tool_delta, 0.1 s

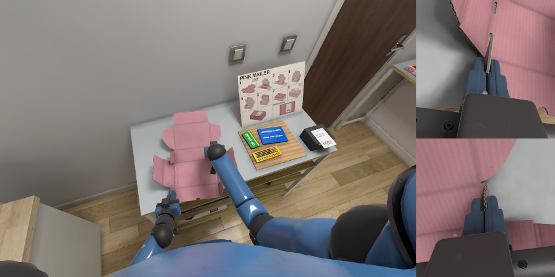R 26 821 494, -3 83 56, 99 -3 11, 6. L -163 842 269, -2 57 82, 97 -18 14, 6. Base. Head -8 56. Camera 887, 0 82 57, 100 0 0

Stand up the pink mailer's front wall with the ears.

R505501512507480498494 L506503503503491502494 B500500500
